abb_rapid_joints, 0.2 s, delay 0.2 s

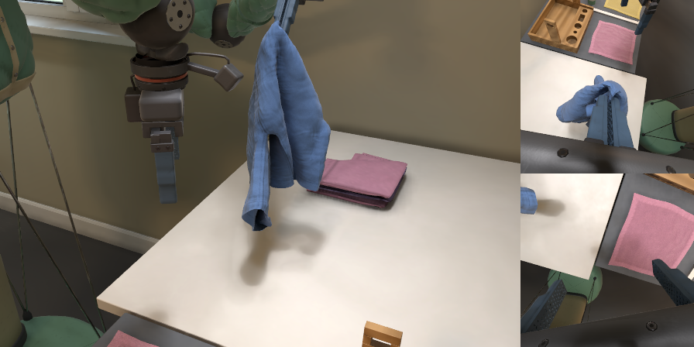R joints -50 140 35 124 -77 53 -137, 631 -225 308, -1 0 -100, 38 -93 0, 110. L joints 53 39 -39 113 97 -88 -34, 706 94 431, -7 -68 -73, -99 11 -1, 3. Torso joints 779. Base. Camera 903 -763 622, -23 85 -47, 96 26 0
T_ROB_R: MoveAbsJ [-50.5,139.7,34.9,124.3,-77.3,52.9,-136.9], vmax, fine, tool0;
T_ROB_R: g_MoveTo 110.0;
T_ROB_L: MoveAbsJ [53.1,39.1,-38.5,112.9,96.7,-87.5,-34.0], vmax, fine, tool0;
T_ROB_L: g_MoveTo 2.9;
Set_torso [778.9];
Set_base [0.0,0.0,0.0];

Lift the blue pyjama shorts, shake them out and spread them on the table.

T_ROB_L: MoveAbsJ [54.9,38.7,-36.9,112.9,98.4,-87.3,-30.9], vmax, fine, tool0;
T_ROB_L: g_MoveTo 0.0;
Set_base [-0.1,-0.2,0.0];
